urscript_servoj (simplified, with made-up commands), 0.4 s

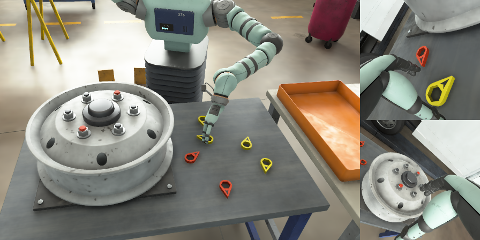R joints 148 66 -78 100 -117 119 -153, 455 -105 469, 0 0 -100, 100 0 0, 81, tips 13 -10 103, 18 89 104, 3 90 105. L joints 80 64 -72 88 77 -56 56, 656 236 43, 0 0 -100, -98 21 0, 81, tips 13 10 103, 18 -87 105, 4 -89 105. Torso joints 152. Base. Camera 1506 242 783, -77 -11 -63, -17 98 4
right: servoj([2.5910, 1.1441, -1.3660, 1.7436, -2.0447, 2.0782, -2.6662])
right: rq_move(0)
right: set_thumb([0.013, -0.010, 0.103])
right: set_index([0.018, 0.089, 0.104])
right: set_middle([0.003, 0.090, 0.105])
left: servoj([1.4009, 1.1092, -1.2523, 1.5366, 1.3503, -0.9822, 0.9807])
left: rq_move(0)
left: set_thumb([0.013, 0.010, 0.103])
left: set_index([0.018, -0.087, 0.105])
left: set_middle([0.004, -0.089, 0.105])
set_torso([0.152])
set_base([0.000, 0.000, 0.0000])

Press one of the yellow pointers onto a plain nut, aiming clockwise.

left: servoj([1.3835, 1.0991, -1.2512, 1.5143, 1.3577, -0.9458, 0.9148])
left: rq_move(43)
left: set_thumb([0.013, -0.001, 0.105])
left: set_index([0.018, -0.083, 0.106])
left: set_middle([0.004, -0.080, 0.105])
set_base([0.000, 0.000, -0.0002])
